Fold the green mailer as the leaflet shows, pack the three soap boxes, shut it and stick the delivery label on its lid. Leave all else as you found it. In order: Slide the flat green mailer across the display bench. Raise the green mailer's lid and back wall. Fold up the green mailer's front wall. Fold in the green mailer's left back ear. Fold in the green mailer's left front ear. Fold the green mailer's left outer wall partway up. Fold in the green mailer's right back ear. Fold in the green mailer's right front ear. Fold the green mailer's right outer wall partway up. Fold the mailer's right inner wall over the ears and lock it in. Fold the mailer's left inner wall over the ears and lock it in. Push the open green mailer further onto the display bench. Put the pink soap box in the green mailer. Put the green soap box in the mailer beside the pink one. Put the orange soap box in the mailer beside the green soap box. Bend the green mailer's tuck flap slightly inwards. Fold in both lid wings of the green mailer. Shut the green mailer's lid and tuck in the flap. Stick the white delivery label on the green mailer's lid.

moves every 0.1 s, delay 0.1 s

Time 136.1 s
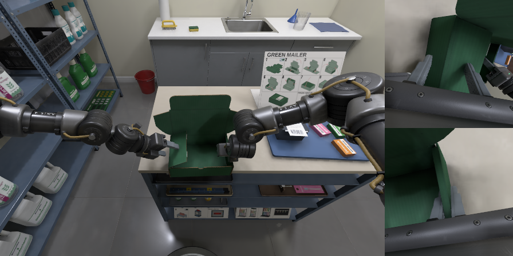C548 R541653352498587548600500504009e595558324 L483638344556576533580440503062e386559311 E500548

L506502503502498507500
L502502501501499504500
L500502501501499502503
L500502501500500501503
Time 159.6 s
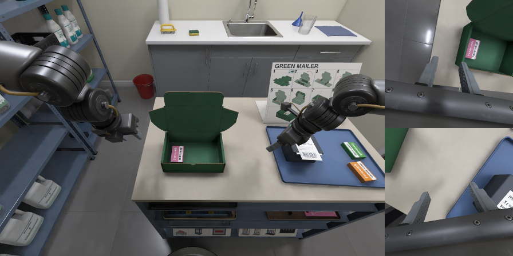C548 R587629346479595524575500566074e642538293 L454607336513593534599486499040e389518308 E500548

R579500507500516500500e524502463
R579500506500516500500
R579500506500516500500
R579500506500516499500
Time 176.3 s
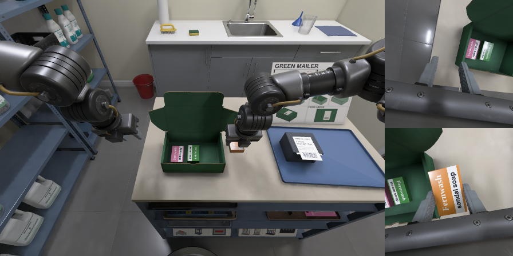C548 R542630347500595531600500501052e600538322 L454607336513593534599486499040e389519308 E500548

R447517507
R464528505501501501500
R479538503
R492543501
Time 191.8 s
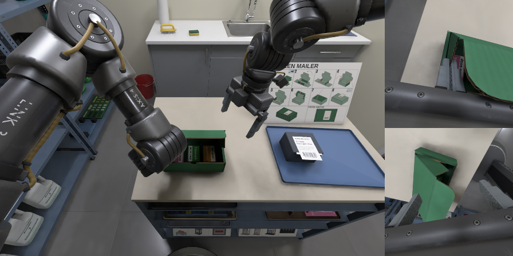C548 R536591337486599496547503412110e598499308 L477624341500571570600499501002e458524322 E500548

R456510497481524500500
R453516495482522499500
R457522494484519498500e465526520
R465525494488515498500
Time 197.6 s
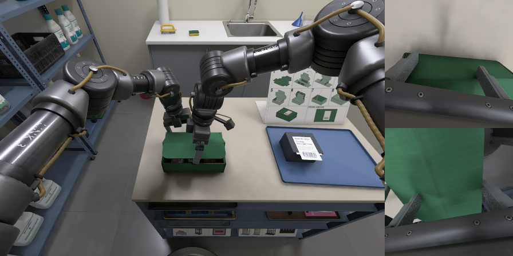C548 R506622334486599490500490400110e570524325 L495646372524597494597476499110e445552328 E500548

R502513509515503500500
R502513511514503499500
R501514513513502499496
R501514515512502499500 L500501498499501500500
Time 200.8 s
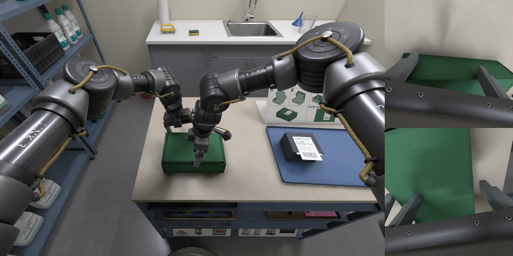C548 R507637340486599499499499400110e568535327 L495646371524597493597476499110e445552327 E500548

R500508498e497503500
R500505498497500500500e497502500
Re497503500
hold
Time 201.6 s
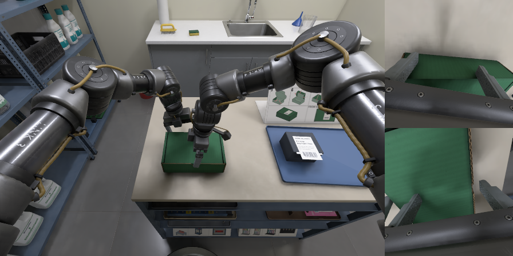C548 R507638340486599497499497400110e567535327 L495645371524597493597476499110e445551328 E500548

R515474497502500499460 L496464498500500501470
R530471495505501499460 L489458491502500502500e477464499
R545474493508501498460 L480459482503500503500e464459496
R561481492511502498460 L468465471504499504500
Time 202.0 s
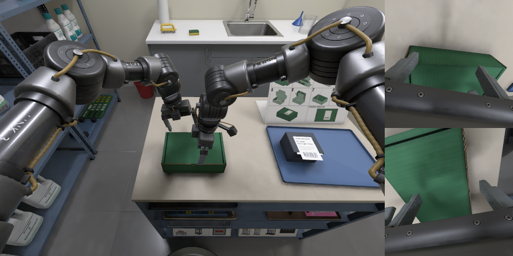C548 R513630339487599499499499400105e573528326 L493633370523597494597477499105e441542327 E500548

R569488491513502497460 L460473462505499505500
R575491490514502497460e561485480 L454477455505499506500
R576492490514502496500e563490477 L451480451506500506500
R577492489514502496500e569502472 L450480450506499507500
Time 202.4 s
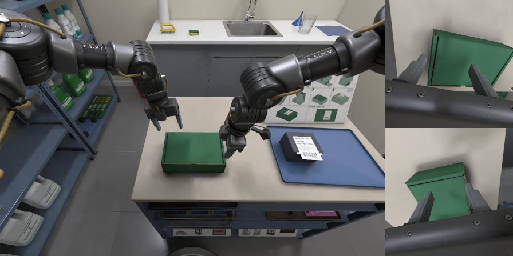C548 R538624336490598516497516401053e595521320 L479621358517599501599483498080e421528323 E500548

R577492489514502496500e574512466 L449481449506499507500
R576492490514502497500e577520457 L450481450506499507500
R578492491514502497500 L450482451506499507500
R578493490515502496500 L454483455505499506500
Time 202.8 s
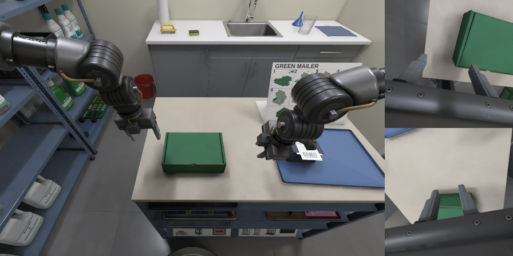C548 R571621332495593536495536407036e631527301 L458613336508599512600492498080e398517312 E500548

R577493489515502496500 L460486461504500506500
R576493489515502496500 L470490471503500504500
R573494491514502497500 L480494481502500503500
R565501492512502497500 L490497491
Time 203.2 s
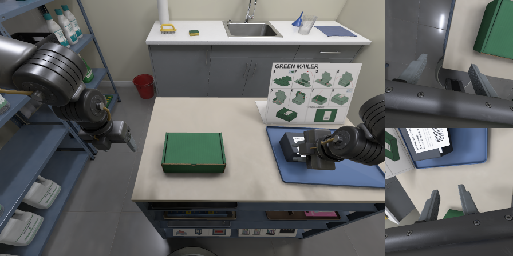C548 R596618329499586552495552414036e652536277 L445608324502598517600498498080e390513305 E500548

R554509494510502497500
R538517496507501498500
R523521498505501499500 L499501501
R510519499 Le504496500
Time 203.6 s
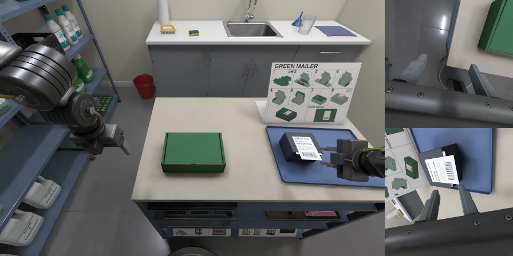C548 R618622326503577563495563423036e663551241 L442607322501598518600500499080e387512304 E500548

R503515500501500499500
R500509500
hold
hold
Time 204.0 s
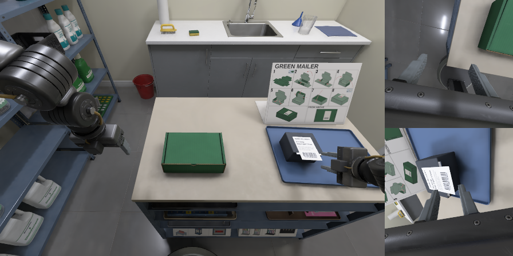C548 R620627326504577564496564424036e663552241 L442607321501598518600500499080e388511304 E500548

hold
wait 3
R499499500
hold
hold
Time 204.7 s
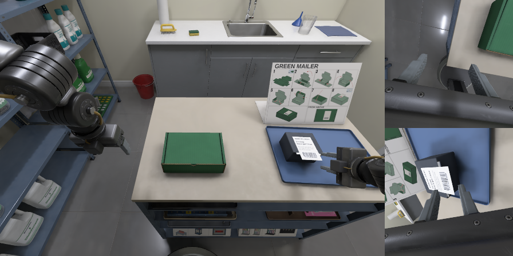C548 R620627325504576564496564424036e663552241 L442607321501598518600500499080e388511304 E500548

R500500500
hold
R500503502
R500506505
R500512511
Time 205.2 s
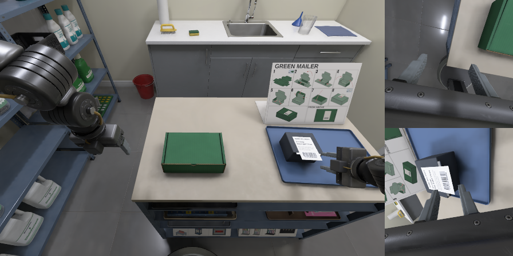C548 R620627326504576564496564424036e663552241 L442607322501598518600500499080e388511304 E500548

R500519517
R500522520e498503524
R500522521
R500518517
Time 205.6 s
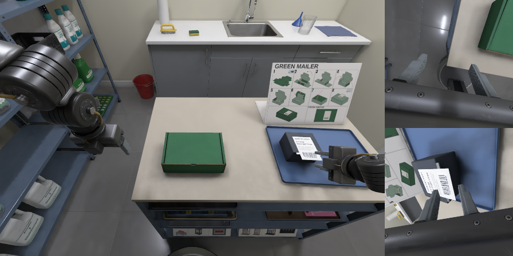C548 R620633331504577564496564424036e662552249 L442607322501598518600500499080e388511304 E500548

R500511512
R501504506
R500500503
R500497504
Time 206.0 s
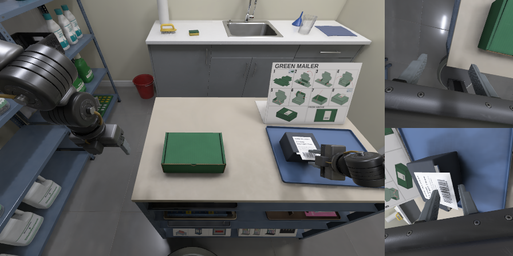C548 R620638337504577564496564424036e661553255 L442607321501598518600500499080e388511303 E500548

R500494505
R501491506
R501489506
R500487508
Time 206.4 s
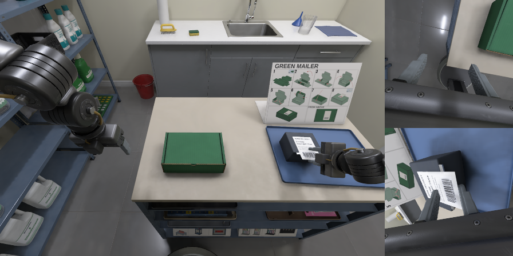C548 R620637338504577564496564424036e661553255 L442607321501598518600500499080e388511303 E500548

R500488510
R501492510
R501496510
R500500505500500500486
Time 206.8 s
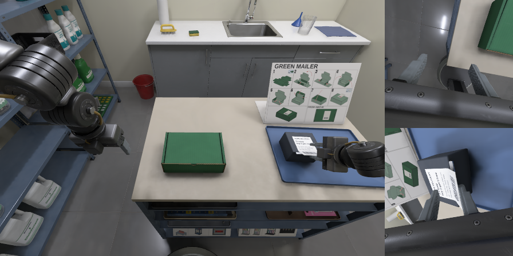C548 R621632341504577564496564424036e661551257 L442607322501598518600500499080e388511304 E500548

R499501498
R499503493501500500473
R500505492
R500506493500500500491
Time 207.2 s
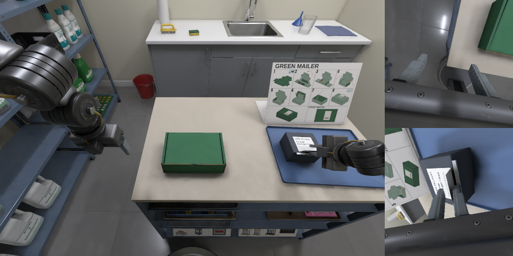C548 R620633341504576564496564424009e661552256 L442607321501598518600500499080e388511303 E500548

R500505495
R500502498
R500502498
hold
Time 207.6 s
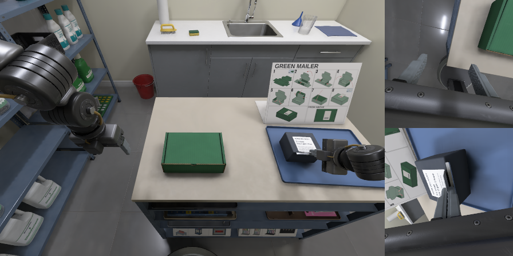C548 R620634339504576565496565424000e661552255 L442607321501598518600500499080e388511303 E500548

hold
hold
hold
R500500499
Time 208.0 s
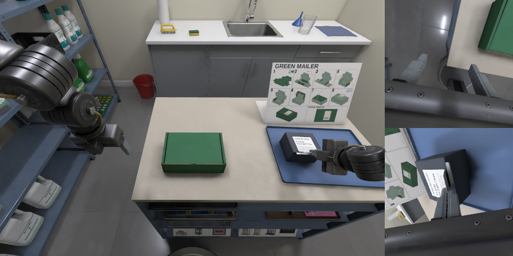C548 R620634339504576565496565424000e661552255 L442607321501598518600500499080e388511303 E500548

R500499501
R500495503
R500490505
R500485508
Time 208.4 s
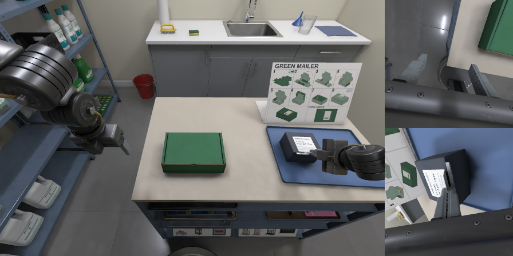C548 R620633340504576564496565424000e661552255 L442607321501598518600500499080e388511304 E500548

R500481509
R501476511
R501472512
R501472512
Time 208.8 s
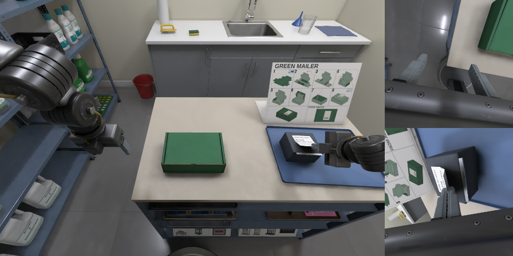C548 R621627342503576564496564424000e661550256 L442607321501598518600500499080e388511303 E500548

R500474511e497488507
R500480508
R500485506
hold
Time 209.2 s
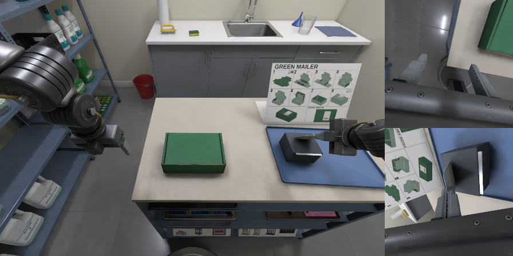C548 R621618347504576564496564424000e660547258 L442608322501598518600500499080e389511304 E500548

hold
hold
R491499500
R480498499500499500500
